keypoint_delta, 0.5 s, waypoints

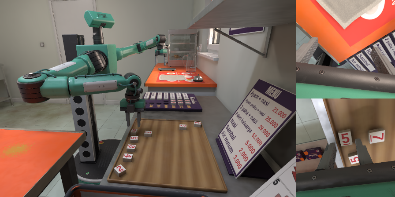R -76 364 708, -1 100 0, 99 1 -16, 40. L 109 170 1490, 0 100 0, 58 0 -81, 110. Base. Camera 424, -1 32 95, 100 2 0

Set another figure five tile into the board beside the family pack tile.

R500533501 L500500500 B500500500
